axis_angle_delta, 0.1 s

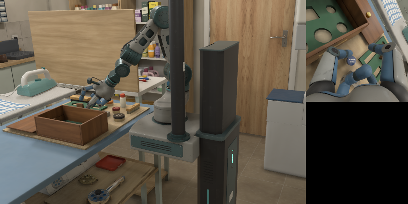R 469 40 86, 66 18 -73, 26 -97 0, 46, tips 0 -30 158, 56 0 157, 0 35 157, 24 0 98. Base. Camera -558 1188 584, 48 -82 -31, -87 -49 -4

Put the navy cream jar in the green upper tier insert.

position: 0.0 0.0 -0.1; rotation: 0.70 -0.27 -0.66 0.4; thumb: 0.0 -0.1 0.0; index: 0.1 0.0 0.1; middle: 0.0 0.0 0.0; ring: 0.0 0.0 0.0
